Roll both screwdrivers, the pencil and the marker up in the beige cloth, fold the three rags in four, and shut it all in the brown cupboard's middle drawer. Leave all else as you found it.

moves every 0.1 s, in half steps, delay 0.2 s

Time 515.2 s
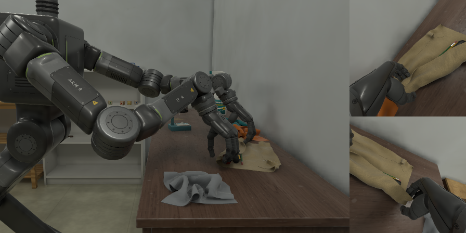C510 R540569455488599508591514461023t515525624i521562626m504564625r487565622l472566609e471540404 L565570508486599501407486534043t515483624i521425625m504424625r488422622l473424609e480522552

R500494500t500504500i500494500m500495500r500495500l500495500 L500492500t500496500i500504500m500505500r500506500l500505500
R500494500t500505500i500493500m500495500r500495500l500495500 L500492500t500496500i500504500m500505500r500506500l500505500
R500492500t500505500i500493499m500495500r500495500l500495500 L500492500i500504500m500505500r500506500l500505500
R502492499t500505500i500493498m500495500r500495500l500495500 L501494498t500496500i500504500m500505500r500506500l500505500
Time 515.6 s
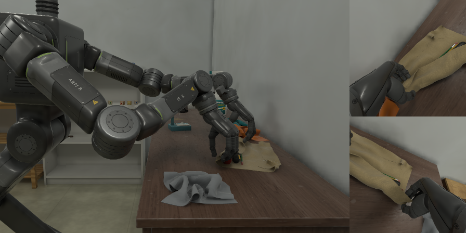C510 R540569455488599508591514461013t515529624i521556626m504559625r487559622l472561609e471540404 L566569508486599501407486534035t515479624i521430625m504429625r488427622l472430609e480521551

Rt500505500i500494498m500495500r500495500l500495500 L501496498t500496500i500504500m500505500r500506500l500505500
R500494500t500505500m500495500r500495500l500495500 L501498498t500496500i500504500m500505500r500506500l500505500
Rt500505500i500498500m500495500r500494500l500494500 L502498499t500496500i500504500m500505500r500506500l500505500
Rt500507500m500494500r500494500 Lt499496500i500504500m500505500r500506500l500505500
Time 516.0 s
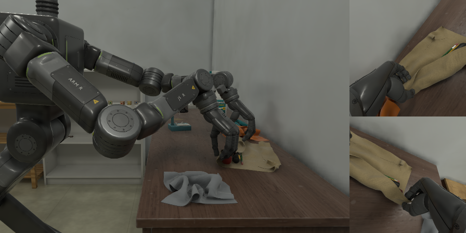C510 R541568455488599508591514461002t515534625i521548625m504553626r487553622l472555609e472539404 L567568508486599501407486534025t516475624i521435625m504435625r488435622l472436609e481521550

Rt500508499l501497500 L501496498t499496500i500504500m500505500r500506500l500505500
Rt500507498m500497498 L501496498t500496500i500504500m500505500r500506500l500505500
Rt501516495i499491497m500495497 L502496499t500495500i500504500m500505500r500506500l500505500
Rt502523492i498487495m501493496 L502498499t500495500i500504500m500505500r500506500l501505500
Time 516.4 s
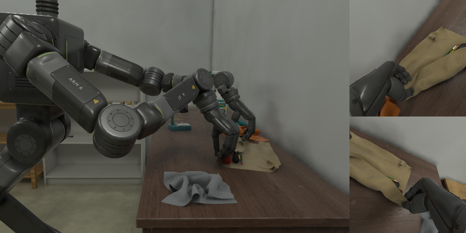C510 R541567455488599508591514461000t515535626i521550626m504549627r487547622l473549609e472539404 L567568507486599501407486535014t515470624i521440625m504442625r488443622l472443609e481520549

Rt502525490i498486494m501492496 L502496499t500495500i500504500m500505500r500506499l501505500
L501496498t500495500i500505500m500505500r500506499l500505500
Lt500495500i500505500m500505500
Lt500495500i500505500m500505500l500502500
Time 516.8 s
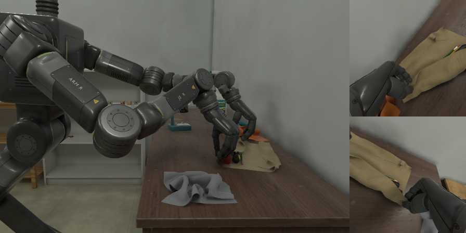C510 R541567455488599508591514461000t515536625i520551626m504549626r487547622l473549609e472539404 L568568507486599501407486534004t515465624i521444625m504448625r487450622l473448609e482519548

Lt500495500i500505500
Lt500495500i500505499
Lt500494500
Lt500493500i500504499
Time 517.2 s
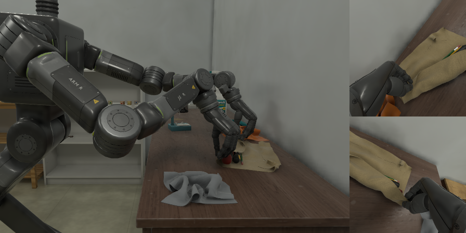C510 R541567455488599508591514461000t515536625i520551626m504549626r487547622l473549609e472539404 L568568507486599501407486534000t515460625i521449626m504452626r487453621l472451609e482519548

Lt500494499i500502499m500501499
Lt501488496i499508497m501503498
Lt502480492i498513495m501506497
Lt502476490i498515493
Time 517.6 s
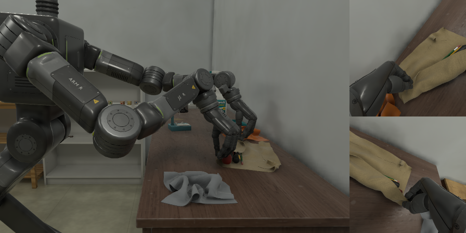C510 R541567455488599508591514461000t515536625i520551626m504549626r487547622l473549609e472539404 L568568507486599501407486534000t515458626i522449626m504452626r487453621l472451609e482519548

Li498515494m500507497
hold
hold
Li503516494
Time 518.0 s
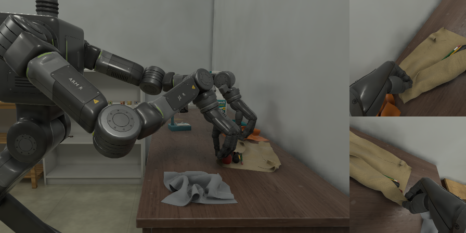C510 R541567455488599508591514461000t515536625i520551626m504549626r487547622l473549609e472539404 L568568507486599501407486534000t513456625i516448626m503453626r487453621l472451609e482519548

Lm502505497
hold
hold
hold
hold
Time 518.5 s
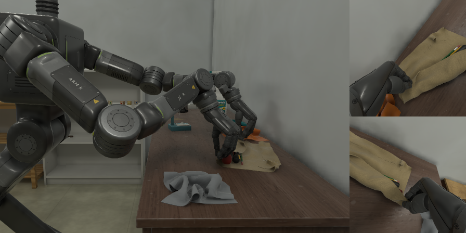C510 R541567455488599508591514461000t515536625i520551626m504549626r487547622l473549609e472539404 L568568507486599501407486534000t513456625i519449626m504453626r487453621l472451609e482519548

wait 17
Lt503481492i500513495m501503497r500498501l499498500
Lt502498498i501498500m500490500r499487502l497489502
Lt501519501i502482502m499476501r499477502l498477502
Lt502526500i501473500m499472500r499475500l501471500
Lt501526500m500482500r501484499
Li500485498m501488499r501491499
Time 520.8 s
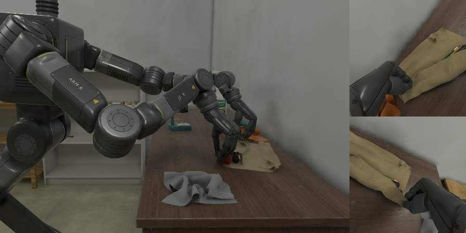C510 R541567455488599508591514461000t515536625i520551626m504549626r487547622l473549609e472539404 L568568507486599501407486534021t515470625i521436627m503432626r486432623l470430611e482519548

Lr501493499l501496499
hold
hold
hold
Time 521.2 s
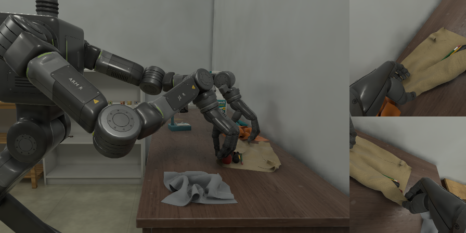C510 R541567455488599508591514461000t515536625i520551626m504549626r487547622l473549609e472539404 L568568507486599501407486534049t515485625i521421626m504421625r487421622l472419610e482519548

L496496501
L494496500
hold
L493498498
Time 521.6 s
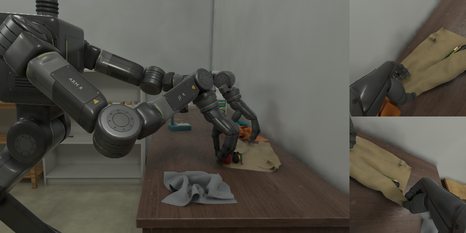C510 R541567455488599508591514461000t515536625i520551626m504549626r487547622l473549609e472539404 L568568507486599501407486534050t515485625i521421625m504420625r488420621l472418609e481520548

L494500500
L494502500
L496506501
L498508501
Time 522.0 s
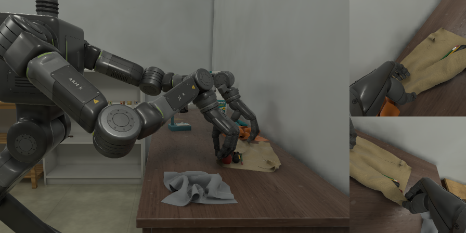C510 R541567455488599508591514461000t515536625i520551626m504549626r487547622l473549609e472539404 L567569507486599501407486534050t515485625i521421625m504420625r488420621l472418609e481520549

L498510501
L498508501
L496508499
L498508499
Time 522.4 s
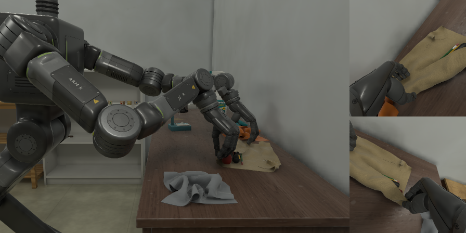C510 R541567455488599508591514461000t515536625i520551626m504549626r487547622l473549609e472539404 L567571507486599501407486534050t515485625i521421625m504420625r488420621l472418609e481521548

L498508501
L498508501
L498506501
hold
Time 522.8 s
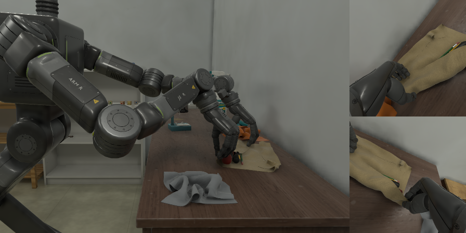C510 R541567455488599508591514461000t515536625i520551626m504549626r487547622l473549609e472539404 L567573507486599501407486534050t515485625i521421625m504420625r488420621l472418609e481522548

L498500501
hold
hold
hold
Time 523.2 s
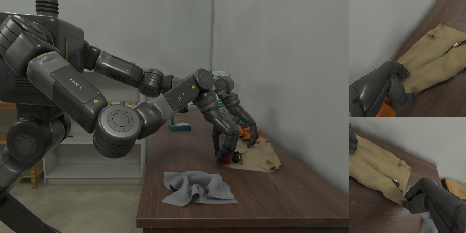C510 R541567455488599508591514461000t515536625i520551626m504549626r487547622l473549609e472539404 L567573507486599501407486534050t515485625i521421625m504421625r488420621l472418609e481522548

L496498501
R496498501 L494498502
R494496502 L488496503
R492496502500502500500 L485496504
R492496502 L483496505502500499500
R491496505 L481496507
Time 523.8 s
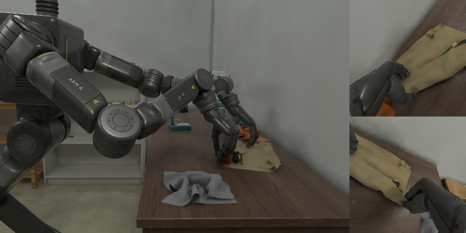C510 R540567455488599509591514461000t515536625i520551626m504549626r487547622l473549609e472539404 L566573507486599501407486534050t515485625i521421625m504420625r488420621l472418609e480523550

R491496505 L483490505
R488496503 L483486507
R487496504 L485484504
R487496504 L485486504
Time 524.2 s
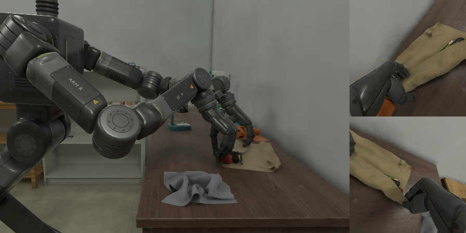C510 R539567455488599509591514461000t515536625i520551626m504549626r487547622l473549609e471540405 L563572508486599502407486534050t515485625i521421625m504420625r488420621l472418609e478525553

R487498504 L485486506
R487498504 L483488507
R485500504 L483490507
R485500504 L481492507
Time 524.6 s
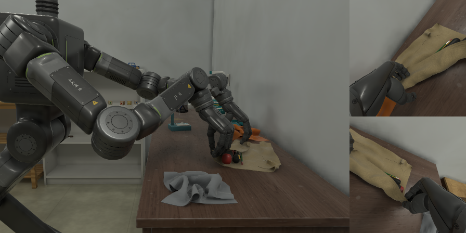C510 R537567456488599509591514461000t515536625i520551626m504549626r487547622l473549609e471541404 L560570509486599502407486534050t515485625i521421625m504420625r488420621l472418609e477526557

R485502504 L483494505
R487502504 L480498504
R487504506 L481502506
R487504506 L481504507
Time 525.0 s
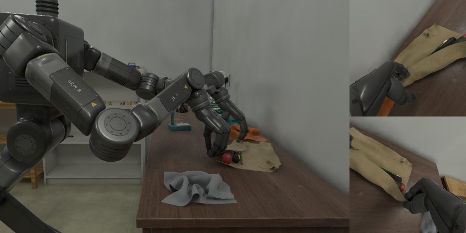C510 R534567457488599509591514461000t515536625i520551626m504549626r487547622l473549609e470542404 L557569510486599502407486534050t515485625i521421625m504420625r488420621l472418609e476527560

R485506506 L483504505
R487506504 L483506505
R487506504 L483510505e494504514
R488506503 L485510504
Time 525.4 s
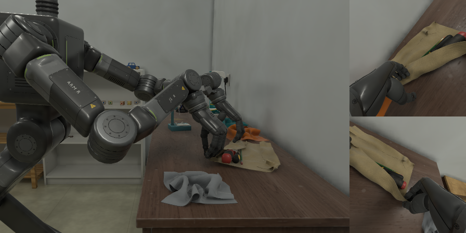C510 R532569458488599509591514461000t515536625i520551626m504549626r487547622l473549609e469543404 L554570511486599502407486534050t515485625i521421625m504420625r488420621l472418609e473529563

R487508504 L485508506
R487508504 L485506506
R487508504 L485504504
R488508503 L487502504
